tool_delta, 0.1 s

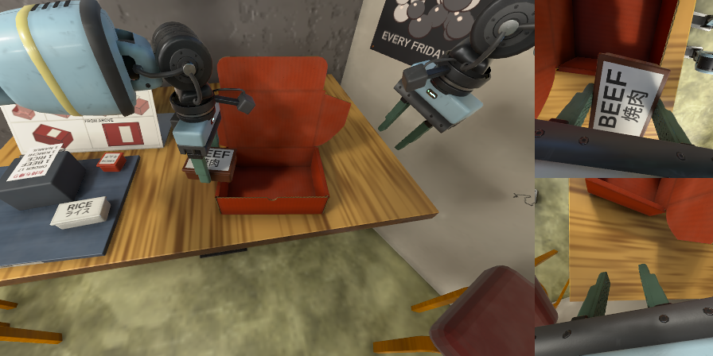R 256 275 345, -18 97 18, -49 -25 84, 41. L -121 328 317, -1 100 -1, -8 -1 -100, 73. Base. Head 0 50. Camera 457, 0 77 64, 100 0 0

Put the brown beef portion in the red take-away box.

R500500500 L551487508501500490498 B500500500
